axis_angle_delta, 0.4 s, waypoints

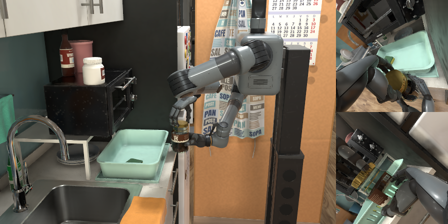R 387 11 72, 61 80 2, 80 -61 -3, 74, tips 15 3 124, 28 92 125, 6 94 125, -17 94 121. L 381 5 173, 1 0 -100, -83 -56 0, 62, tips 17 -10 124, 27 -88 125, 6 -90 125, -16 -82 121. Camera 252 1530 689, 12 -95 -29, -99 -12 -2

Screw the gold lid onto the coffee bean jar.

right position: 0.0 0.0 0.0; gripper: 5.9; thumb: 0.4 4.5 -0.7; index: -0.2 -2.9 -0.2; middle: 0.0 -1.5 -0.1; ring: 0.0 -0.7 0.0
left position: 0.0 0.0 -0.5; gripper: 4.7; thumb: 0.5 -4.2 -1.2; index: -0.2 2.8 -0.3; middle: 0.0 1.7 -0.2; ring: 0.0 0.0 0.0
